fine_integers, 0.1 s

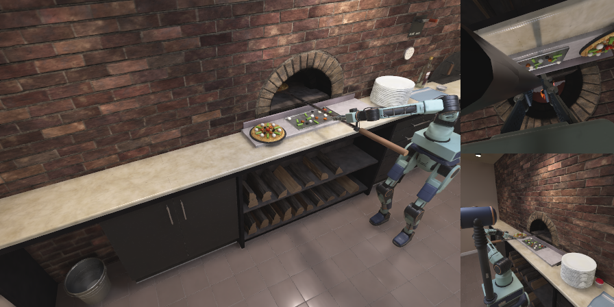R 585 -354 152, -1 -87 -49, 100 -1 0, 21. Base. Camera 1835 759 1030, -30 -74 -60, -91 41 -5
58461,-35417,15242,15861,15720,-9220,2125,0,0,0

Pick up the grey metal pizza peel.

58303,-40770,15476,15820,15611,-9269,0,10,-10,-2
